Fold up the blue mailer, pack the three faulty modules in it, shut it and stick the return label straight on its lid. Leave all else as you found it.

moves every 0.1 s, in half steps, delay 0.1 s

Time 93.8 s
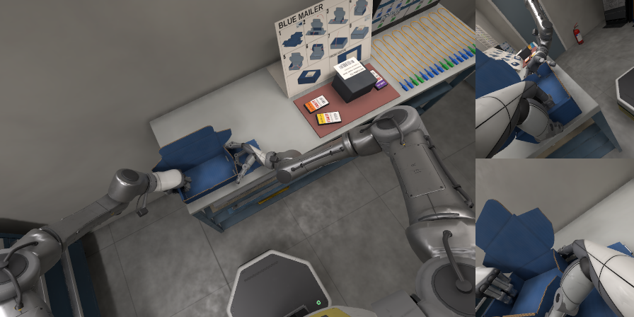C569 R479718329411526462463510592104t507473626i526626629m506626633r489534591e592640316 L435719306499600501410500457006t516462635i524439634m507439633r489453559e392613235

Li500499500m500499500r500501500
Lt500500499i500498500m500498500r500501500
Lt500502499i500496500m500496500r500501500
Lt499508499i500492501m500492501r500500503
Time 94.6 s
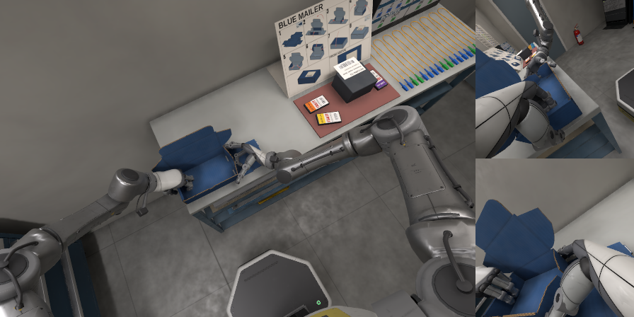C569 R479718329411526462463510592104t507474626i526627629m506626633r489534591e592640316 L435719305500600501410500457036t514476634i525424635m507424635r489456564e392613235

Lt499508500i500491500m500491500r500500512
Li500496500m500496500r500500513
hold
Lr499498510
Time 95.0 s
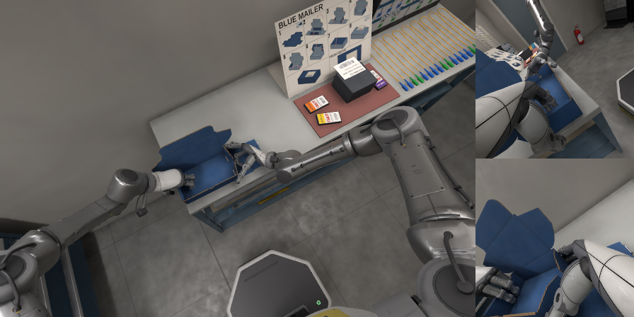C569 R479718329412526461463510592104t507474626i526627629m506626633r489534592e592640316 L435718305500600501410500456055t513484634i526413635m507413635r490458570e391612234

Lr499497509
hold
L503508497
L505486495
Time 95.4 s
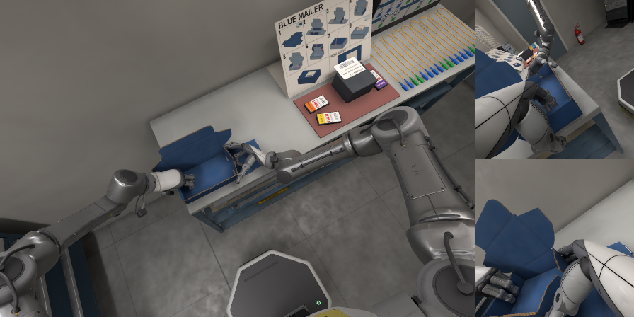C569 R479718329412526462463510592104t507474626i526627629m506626633r489535592e591640316 L435718305500600502410501456056t513485634i526413636m507413635r489458572e391612234

L506462492
L506442490r500499499
L511438493498498500500r500501494
L532456506500496500500r500501493
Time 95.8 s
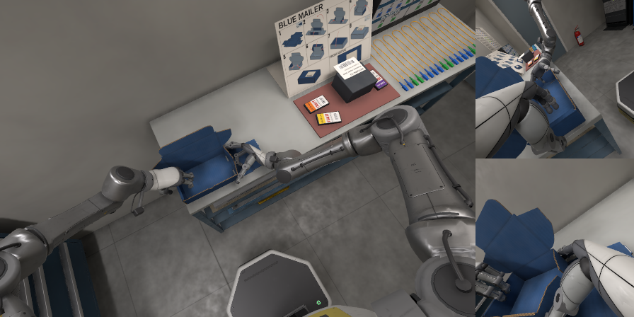C569 R479718329411526462463510592104t507473626i526626629m506626633r489534591e592640316 L436709304500600500410500456056t513485634i526413636m507413635r489455578e390605234

L557474523500492500500r500501495
L572490532498490500500
L567496531500490500500
L539498517
